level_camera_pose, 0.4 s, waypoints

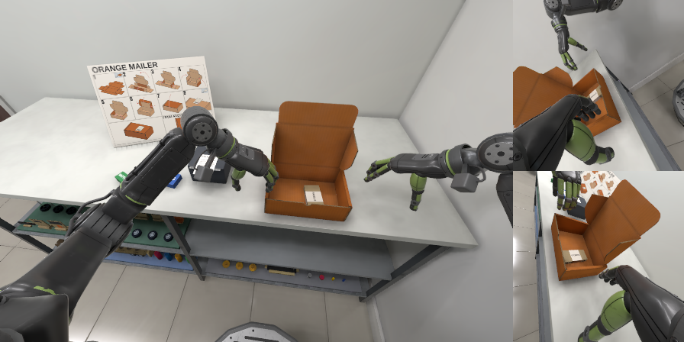R 346 422 337, -1 100 -1, -62 0 79, 96, tips 15 -14 122, 21 107 124, 4 108 124, -13 108 121, -28 105 101. L -9 428 356, 0 99 10, -100 0 0, 65, tips 16 -6 125, 21 -86 125, 4 -87 125, -13 -88 121, -27 -89 109. Base. Head 7 46. Camera 1338, 0 72 70, 100 0 0
R586606334499600499438500579096t500500500i500500500m500500500r500500500l500500500 L498607339500599510400500500065t500500500i500500500m500500500r500500500l500500500 B500500500 E500500

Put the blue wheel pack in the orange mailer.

Rt500500499 L467607350496600508412501453066l500500499
